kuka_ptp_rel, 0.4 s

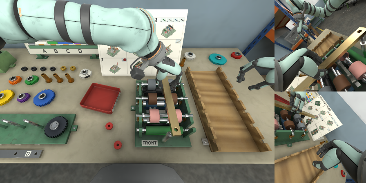R joints 21 72 30 129 125 -116 53, 413 -343 192, 0 0 -100, 91 42 0, 21, tips 13 22 104, 18 56 105, 3 56 105. L joints 115 42 -82 106 121 -51 13, 418 -98 170, -4 -3 -100, -5 100 -3, 17, tips 13 -23 104, 18 -52 105, 3 -53 105. Torso joints 161. Base. Head 0 42. Camera 197 -2 461, 56 0 -83, 0 -100 0

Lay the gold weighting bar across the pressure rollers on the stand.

R: PTP_REL {A1 0.02, A2 -0.04, A3 -0.04, A4 -0.07, A5 -0.03, A6 -0.01, A7 -0.06}
R: GRIP(21.6)
L: PTP_REL {A1 -1.07, A2 -0.18, A3 -0.41, A4 0.52, A5 -1.82, A6 1.34, A7 0.14}
L: GRIP(2.1)
